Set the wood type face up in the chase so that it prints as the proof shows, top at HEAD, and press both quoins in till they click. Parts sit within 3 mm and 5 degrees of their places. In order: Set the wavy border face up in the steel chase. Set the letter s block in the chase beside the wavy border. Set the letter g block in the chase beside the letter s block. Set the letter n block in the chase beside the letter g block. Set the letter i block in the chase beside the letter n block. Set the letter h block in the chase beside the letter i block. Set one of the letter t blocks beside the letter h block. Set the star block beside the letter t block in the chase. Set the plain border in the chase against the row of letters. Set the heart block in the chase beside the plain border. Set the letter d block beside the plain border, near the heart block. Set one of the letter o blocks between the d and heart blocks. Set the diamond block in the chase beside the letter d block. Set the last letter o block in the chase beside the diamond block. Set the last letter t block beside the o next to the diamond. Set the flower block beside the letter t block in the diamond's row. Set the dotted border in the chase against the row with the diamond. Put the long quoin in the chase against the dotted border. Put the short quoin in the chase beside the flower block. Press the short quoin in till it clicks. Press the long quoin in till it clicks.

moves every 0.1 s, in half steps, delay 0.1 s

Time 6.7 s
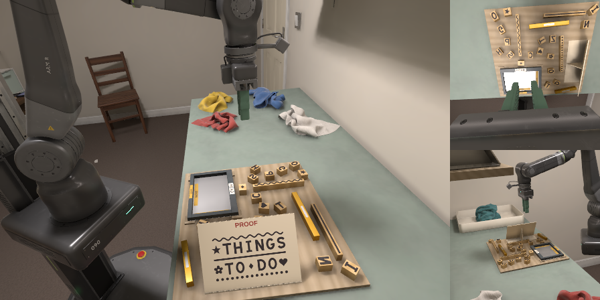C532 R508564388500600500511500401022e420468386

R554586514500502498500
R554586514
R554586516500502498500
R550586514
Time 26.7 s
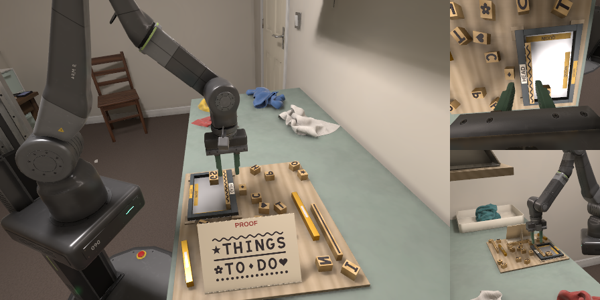C532 R496608391500600501400500492038e437476393

R580500428498502498500
R580500428
R580498428
R580498426
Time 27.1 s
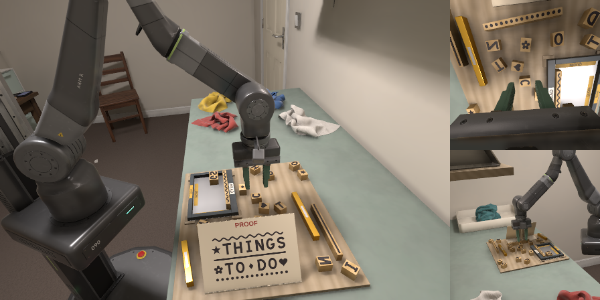C532 R514608375500600500400500493038e448482386

R578498425500502500500
R574498423
R567498418
R558498413
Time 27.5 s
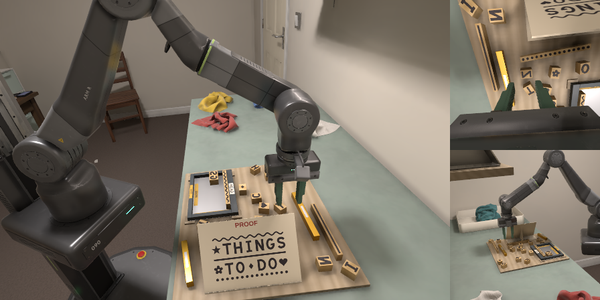C532 R531608358499600501400499494038e460491377

R545500404
R531504400498502498500
R520518407
R509532422
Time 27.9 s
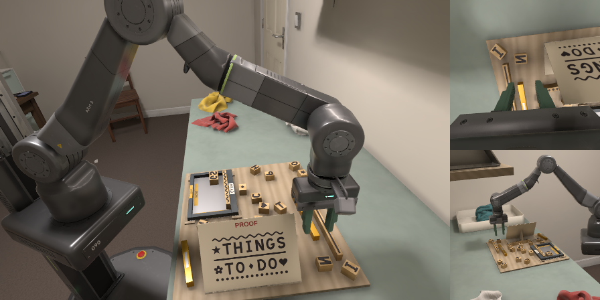C532 R540608339500600500400500495038e467500366

R505538453
R502532482
R498518496
hold
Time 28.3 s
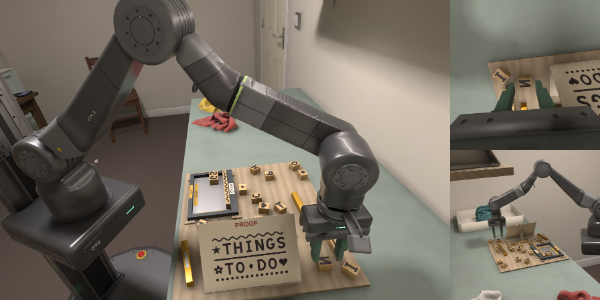C532 R542617328500600500400500495038e471506360

hold
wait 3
R500498502
hold
hold
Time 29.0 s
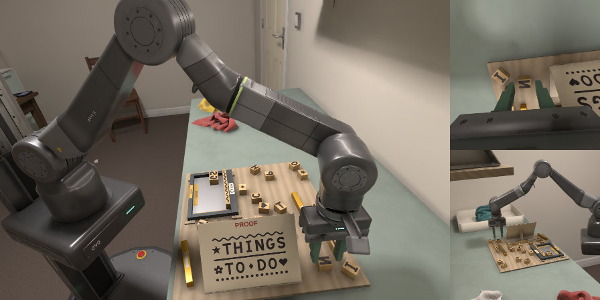C532 R542617328500600500400500495038e472506360

hold
R498508500
R498518500
R498522500500502500500
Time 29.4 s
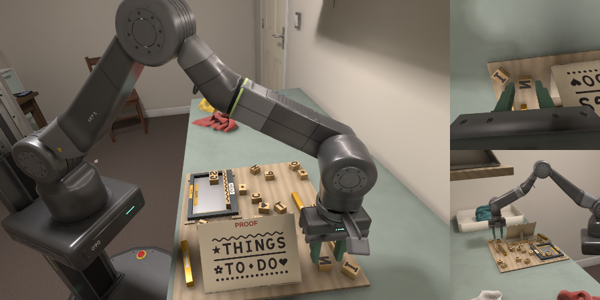C532 R542618328500600500400500495038e472507360

R498520500
R498512500
R498506500
hold
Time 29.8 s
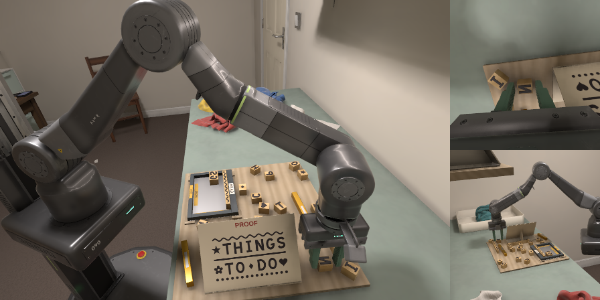C532 R542622328500600500400500496038e473509360

hold
R498498500500500500488
hold
hold
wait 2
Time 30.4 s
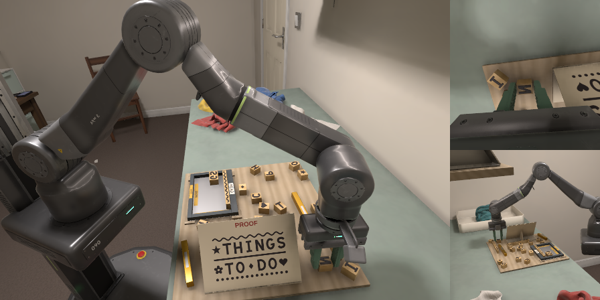C532 R542622328500600500400500496032e474509360

hold
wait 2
R498472500
R497446506
R492442539
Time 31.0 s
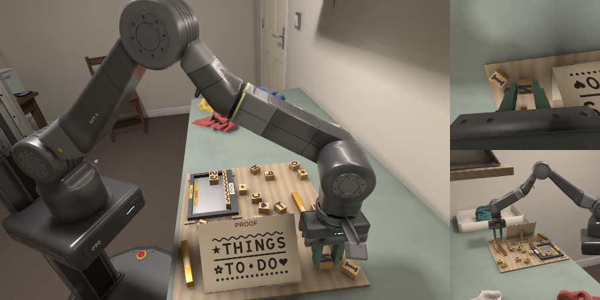C532 R542619328500600500400500496028e473508360

R486456574
R479474595500498500500
R469490600
R453498596
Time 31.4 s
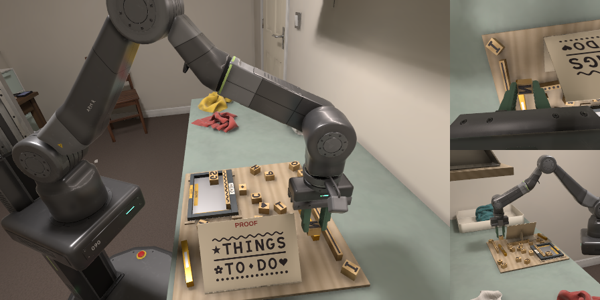C532 R539611342500600500400500495028e467499368

R436498588
R424496579502498500500
R418498572
R413500566
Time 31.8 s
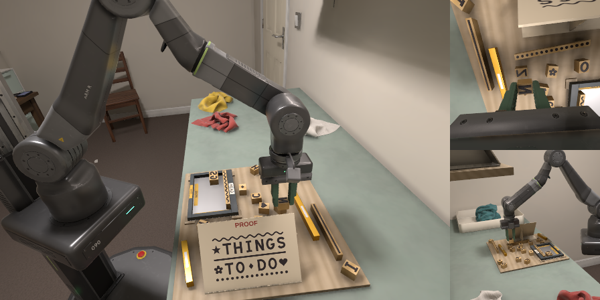C532 R524611364500600500400500494028e459490378

R411498565
R411498565500498500500
R411498567
R411498567
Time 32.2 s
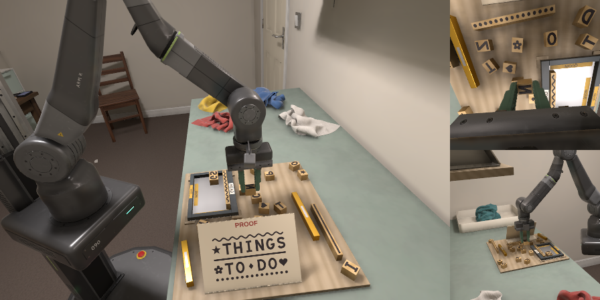C532 R505611379501600500400501493028e447482386

R413500564
R416504560
R426508553
R448514536
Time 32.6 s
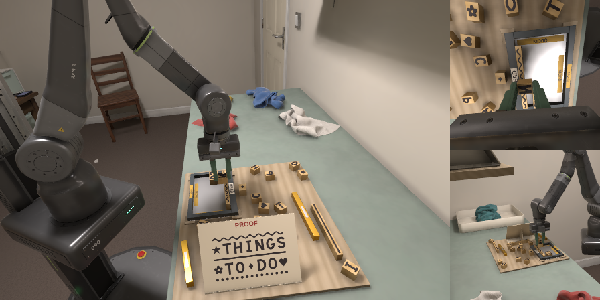C532 R486611393501600500400501493028e436476393

R472518519500498502500
R489512507
hold
R498500498502500500500
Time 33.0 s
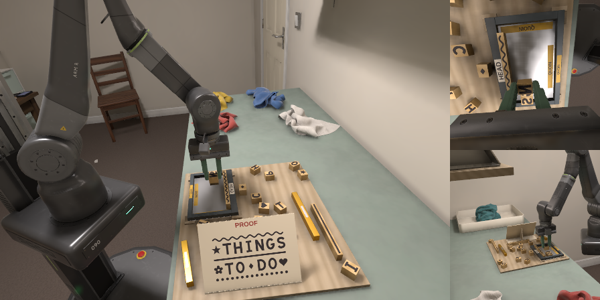C532 R481614397500600499400500492028e435476397

hold
hold
hold
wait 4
R500510498
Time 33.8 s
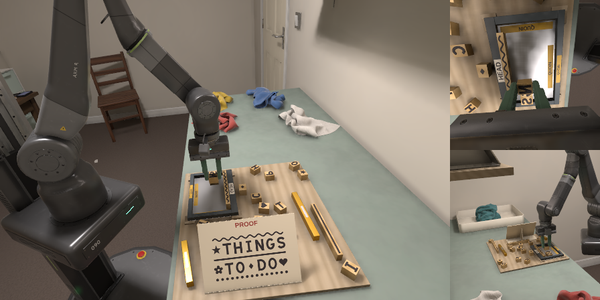C532 R481615397500600500400500492028e435476397

R498524498
R498528500
R498524502
R498516502
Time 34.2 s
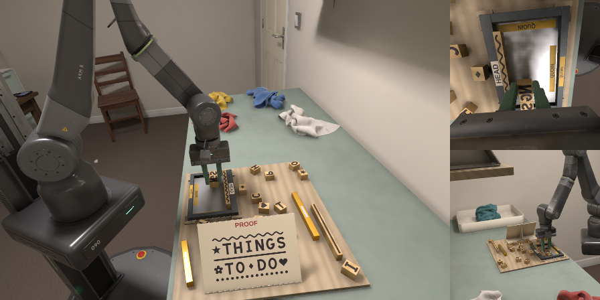C532 R481620397500600500400500492028e439478398

R498508500500500498505
R498504500
R500500500
hold
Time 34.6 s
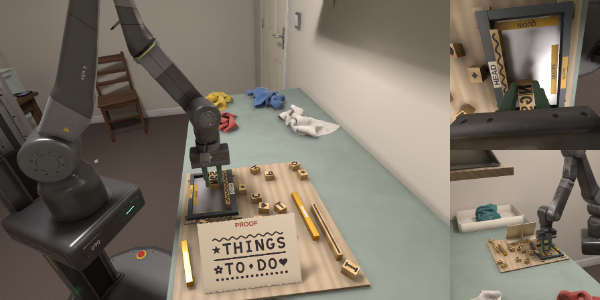C532 R481622398500600500400500492028e441479400

hold
hold
R498480498
R502460496
R514446484500506500500
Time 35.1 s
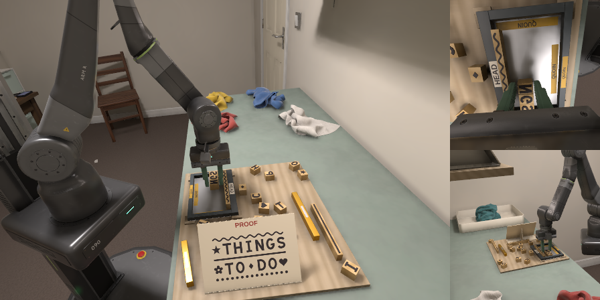C532 R481620398500600500400500492033e439478399

R533444468500510502503
R553458450500516502500
R567478438500522500500
R575492433500524500500
